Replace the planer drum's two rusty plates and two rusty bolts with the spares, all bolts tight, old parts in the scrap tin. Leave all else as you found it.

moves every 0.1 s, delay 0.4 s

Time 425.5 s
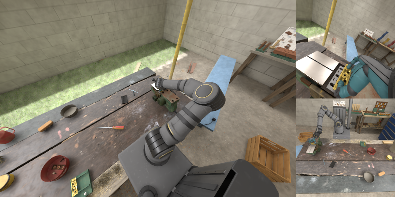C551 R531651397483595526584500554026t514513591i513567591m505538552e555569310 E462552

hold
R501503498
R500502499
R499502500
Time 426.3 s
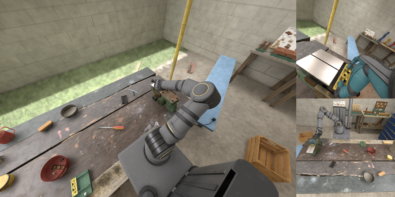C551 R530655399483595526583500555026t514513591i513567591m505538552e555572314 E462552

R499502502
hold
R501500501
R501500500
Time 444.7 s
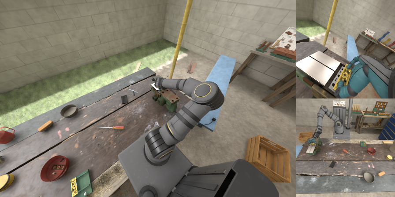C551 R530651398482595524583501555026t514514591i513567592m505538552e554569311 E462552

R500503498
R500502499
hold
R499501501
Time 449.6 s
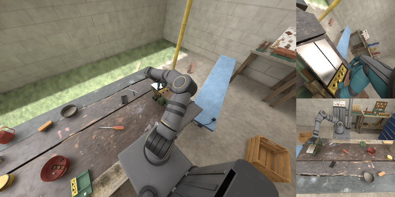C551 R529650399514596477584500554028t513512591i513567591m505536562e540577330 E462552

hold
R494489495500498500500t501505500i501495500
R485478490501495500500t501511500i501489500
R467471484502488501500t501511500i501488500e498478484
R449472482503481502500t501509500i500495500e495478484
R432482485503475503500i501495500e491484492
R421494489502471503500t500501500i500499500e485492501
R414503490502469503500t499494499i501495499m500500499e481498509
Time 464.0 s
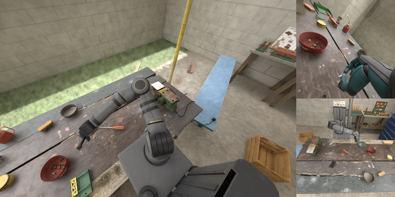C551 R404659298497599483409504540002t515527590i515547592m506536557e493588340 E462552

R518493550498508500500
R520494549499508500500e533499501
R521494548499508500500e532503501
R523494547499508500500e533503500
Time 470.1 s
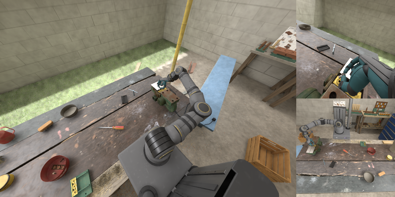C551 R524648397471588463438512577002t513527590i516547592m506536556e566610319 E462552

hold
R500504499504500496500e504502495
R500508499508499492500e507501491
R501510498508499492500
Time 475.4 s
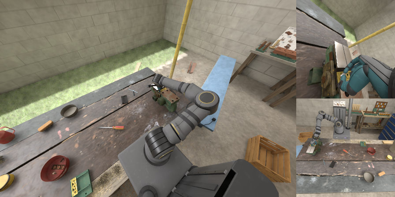C551 R525653396515598489527507596002t515527590i516547592m506537557e563586316 E462552

Rt500497500i500504500
Rt500499500i499505500m500500501
Rm500500503
Rm500500504
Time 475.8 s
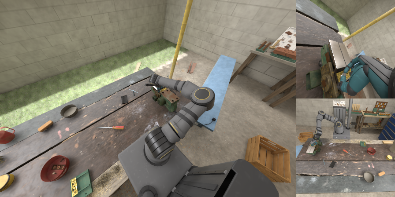C551 R525653395516598489540504591004t515525590i516549592m506537557e559585319 E462552

hold
Rt500501501m500500502
hold
Rm500500501
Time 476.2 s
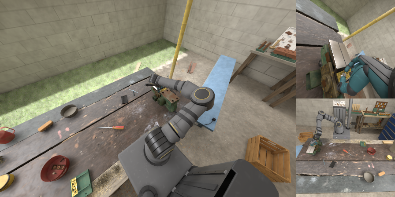C551 R525653395516598489541504591008t515524590i515554592m506536559e559584319 E462552

hold
R500498501e502504500
R499492501
R498484502
R498480503
R498479503
R499485502
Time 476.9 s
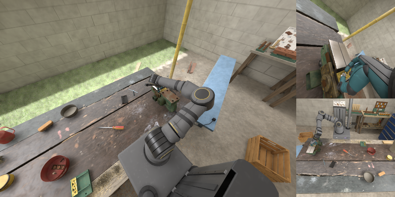C551 R525653395516598489540504591008t515525591i515554592m506536562e559585319 E462552

R499491501
hold
hold
hold
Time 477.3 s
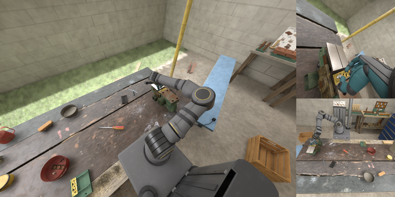C551 R524648396516598489540504591008t515525591i515554592m506536562e559583319 E462552

hold
hold
hold
hold
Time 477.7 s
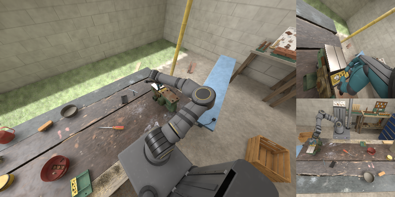C551 R524646396516598489541504591008t515525591i515554592m506536562e559582318 E462552

R489497496501499502500
R476495491502498503500
R460497485504496506500e499499501
R450503480505495507500e498502504
R448520478505495508500e497508509
R452538478505495507500e495515515
R458554480504496506500e495521519
R464562482503496506500e493526522
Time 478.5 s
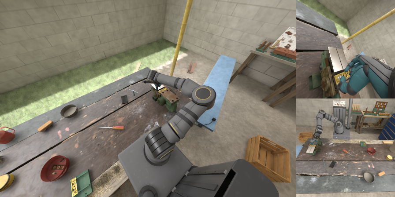C551 R519645394513599491539504592008t515525591i515554592m506536562e558582318 E462552

R468563484503496505500e491529523
R472560485502496505500e491530521
R477550487502497504500e491527518
R482539489e493522514
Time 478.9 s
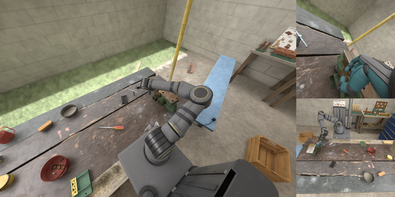C551 R504654388507600496534501594008t515525591i515554592m506536562e557585322 E462552

R489524493
R494513497501499501500
hold
hold
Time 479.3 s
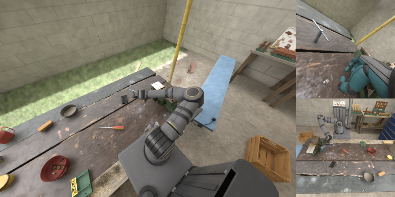C551 R495672383502600499530500595008t515525591i515554592m506536562e555593329 E462552

hold
R500500500
hold
hold
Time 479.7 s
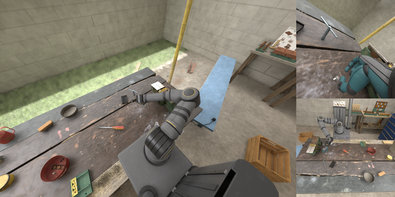C551 R492678382500600500529500596008t515525591i515554592m506536562e553597331 E462552

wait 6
R500508500
R501516500
R500521500
R500521500
R500515500
hold
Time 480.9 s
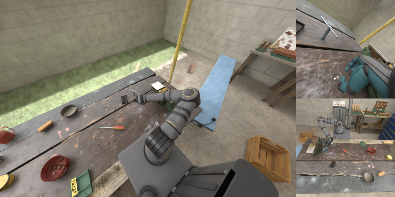C551 R492679382500600500529500596008t515525591i515554592m506536562e553597331 E462552

hold
Rt500502500i500497500
Rt500504500i500495500
Ri500495500
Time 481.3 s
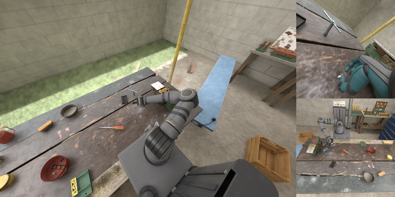C551 R493685382500600500529500596008t515525591i515554592m506536562e552600332 E462552

Ri501495500
Ri501495500
Rt500498499i500498499
Rt500500498i500498498m500500498
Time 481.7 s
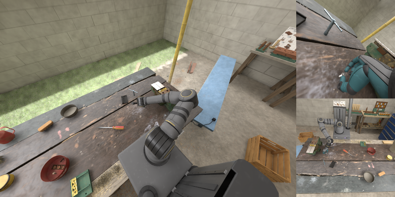C551 R493686382500600500529500596005t515526591i515552592m506536562e552601332 E462552

Rm500500497
Rt500504499i500497499
Rm500500497
Rm500500497
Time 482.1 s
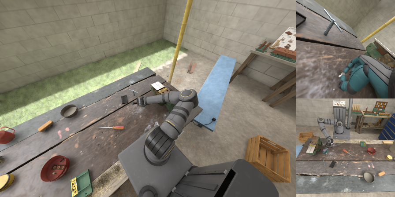C551 R493685382500600500529500596002t515527591i516548592m506536562e552601332 E462552

hold
Rt501503499
hold
hold
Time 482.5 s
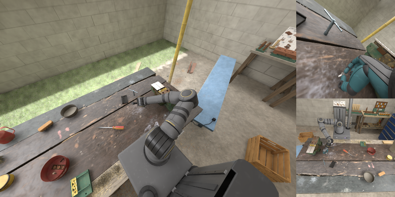C551 R493685382500600500529500596001t514528590i515547591m506536559e552601332 E462552

R499500501t500502499
Rt500501500i500499500
Rt500499500i500501500
Ri500502500
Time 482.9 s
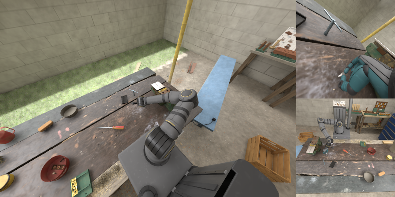C551 R493685382500600500529500596001t515528590i515547592m506537557e552601332 E462552

Rt500497500i500503500
R500500500t500497500i500503500
Rt500496500i499505500m500500501
Rt500499500m500500503
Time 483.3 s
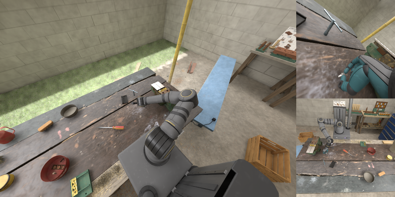C551 R493685382500600500529500596002t514527591i515547592m506536557e552601332 E462552

Rm500500504
Ri500502500m500500504
hold
hold
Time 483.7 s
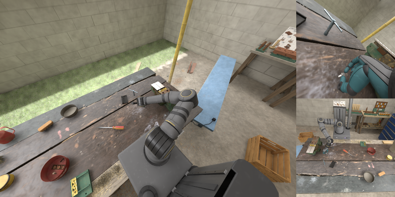C551 R493685382500600500529500596006t514525590i515551592m506536557e552601332 E462552

R498500501
R497500501t500503500i500497500m500500501
Rt500505500i500495500
R498500500
Ri500495500
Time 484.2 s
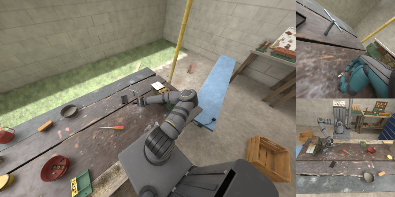C551 R493685382500600500529500596008t514524590i515554592m506536562e552601332 E462552

Ri500495500
Rt500497499i500499499
Rt500500498i500498498m500500498
Rm500500497
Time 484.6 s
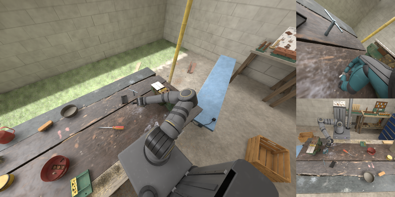C551 R492686382500600500529500596002t514529590i515550592m506536562e552601333 E462552

Rt501502499i501497499
Rm500500497
Rm500500497
Rt500502500
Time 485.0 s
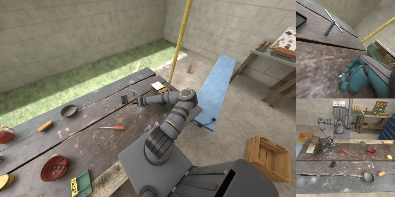C551 R492686382500600500529500596002t514527590i515548591m506536562e552601333 E462552

hold
hold
R500489501
R502477502e506488493
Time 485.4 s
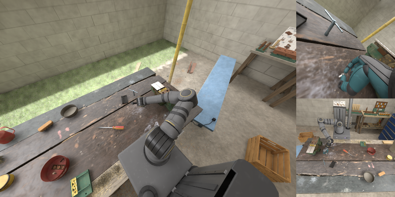C551 R492685382500600500529500596002t515527590i516548591m506536558e552601333 E462552

R505465504500497501500e511480486
R509458505499494503500e517477478
R512455507499491504500e521474472
R515453509499490505500e522475468
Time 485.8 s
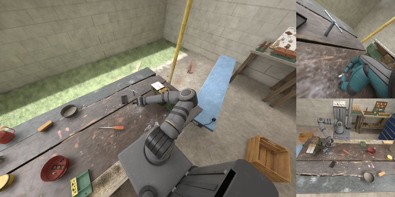C551 R492684382500600500529500596002t515527590i516547591m506536557e552601333 E462552

R516452510500489505500e521476466
R517452511500488505500e520479465
R517452510500488506500e518482466
R518452511500488506500e516487468
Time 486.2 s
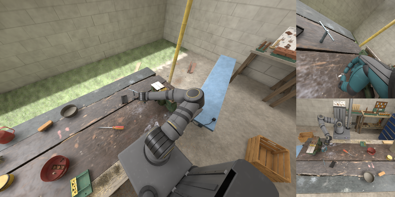C551 R494672383497600499524501597002t514527590i516547591m506536557e556594327 E462552

R519452511500489506500e515491470
R521455512499488506500e514497473
R521464511499487506500e513504478
R520474510498486506500e513512483
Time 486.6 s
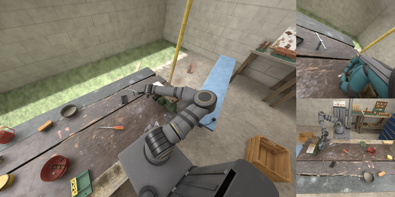C551 R499658386492600498512503599002t514527590i516547591m506536557e562588317 E462552

R520483510498485507500
R521489510498484507500
R523493510497484507500
R524496510497483507500
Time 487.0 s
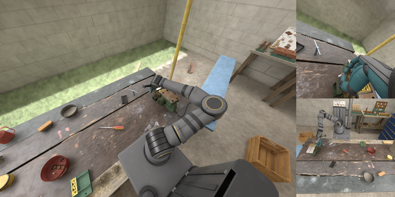C551 R505645390486599496499504600002t515527590i516547591m506536557e567586309 E462552

R524498510497483507500
R523500511497483507500t501503499i500498500
R523501511496483507500
R523503512496483506500
